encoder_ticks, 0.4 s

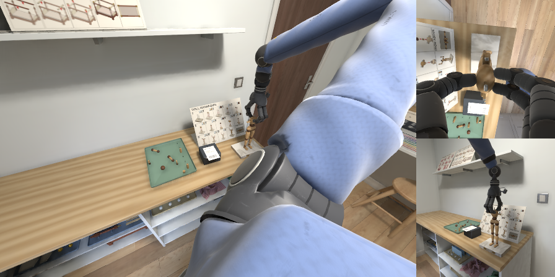R joints 27 131 -58 113 -56 25 -59, 274 -848 257, -2 1 -100, -86 50 2, 27, tips 0 -27 158, 15 23 160, -15 23 160. Torso joints 720. Base. Head -56 40. Camera 98 -81 725, 43 -63 -64, -83 -56 0
2360,3537,1391,3333,1408,2327,1376,27,0,-27,158,15,23,160,-15,23,160,720,0,0,2048,1409,2501

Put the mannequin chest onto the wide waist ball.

2361,3535,1388,3334,1410,2323,1377,36,0,-32,158,15,28,160,-15,28,160,720,0,0,2048,1410,2501
